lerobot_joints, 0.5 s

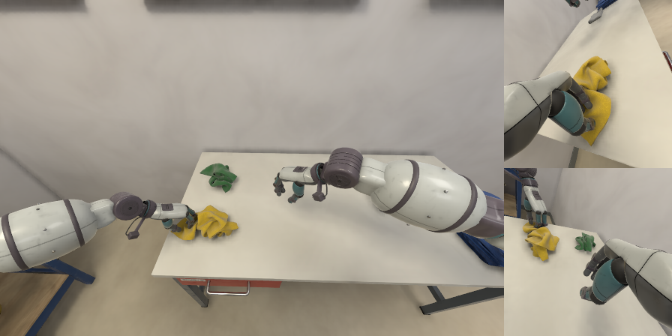R joints 69 61 -65 128 57 -55 22, 573 -129 1002, 6 7 -100, 71 69 9, 27, tips 21 34 153, 30 82 155, 6 82 155. L joints 56 72 -68 112 88 -35 -34, 539 297 829, 2 -3 -100, -50 87 -4, 23, tips 21 -36 153, 30 -80 155, 6 -80 155. Torso joints 524. Base. Head 0 42. Camera 165 -1 1506, 74 0 -67, 0 -100 0
{"right_j1.pos": 69.4, "right_j2.pos": 60.7, "right_j3.pos": -64.6, "right_j4.pos": 127.7, "right_j5.pos": 57.3, "right_j6.pos": -54.6, "right_j7.pos": 22.3, "right_grip.pos": 23, "right_thumb_x.pos": 21.2, "right_thumb_y.pos": 33.9, "right_thumb_z.pos": 153.4, "right_index_x.pos": 30.2, "right_index_y.pos": 81.9, "right_index_z.pos": 154.9, "right_middle_x.pos": 6.1, "right_middle_y.pos": 81.6, "right_middle_z.pos": 154.6, "left_j1.pos": 55.6, "left_j2.pos": 72.4, "left_j3.pos": -68.4, "left_j4.pos": 111.5, "left_j5.pos": 87.8, "left_j6.pos": -34.5, "left_j7.pos": -33.7, "left_grip.pos": 19, "left_thumb_x.pos": 21.3, "left_thumb_y.pos": -36.5, "left_thumb_z.pos": 153.1, "left_index_x.pos": 29.8, "left_index_y.pos": -79.8, "left_index_z.pos": 154.5, "left_middle_x.pos": 5.6, "left_middle_y.pos": -79.6, "left_middle_z.pos": 154.7, "t1.pos": 524.4, "forward.pos": 0.0, "left.pos": 0.0, "turn_left.pos": 0.0, "pan.pos": 0.0, "tilt.pos": 41.9}

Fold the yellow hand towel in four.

{"right_j1.pos": 69.5, "right_j2.pos": 60.6, "right_j3.pos": -64.6, "right_j4.pos": 127.6, "right_j5.pos": 57.4, "right_j6.pos": -54.7, "right_j7.pos": 22.3, "right_grip.pos": 23, "right_thumb_x.pos": 21.2, "right_thumb_y.pos": 33.5, "right_thumb_z.pos": 153.6, "right_index_x.pos": 29.9, "right_index_y.pos": 82.1, "right_index_z.pos": 155.0, "right_middle_x.pos": 6.0, "right_middle_y.pos": 81.5, "right_middle_z.pos": 154.7, "left_j1.pos": 55.6, "left_j2.pos": 72.2, "left_j3.pos": -68.6, "left_j4.pos": 111.3, "left_j5.pos": 86.9, "left_j6.pos": -34.9, "left_j7.pos": -33.3, "left_grip.pos": 10, "left_thumb_x.pos": 21.4, "left_thumb_y.pos": -44.1, "left_thumb_z.pos": 153.2, "left_index_x.pos": 29.8, "left_index_y.pos": -81.9, "left_index_z.pos": 154.6, "left_middle_x.pos": 5.6, "left_middle_y.pos": -68.5, "left_middle_z.pos": 154.9, "t1.pos": 524.1, "forward.pos": 0.0, "left.pos": -0.1, "turn_left.pos": 0.0, "pan.pos": 0.1, "tilt.pos": 41.9}
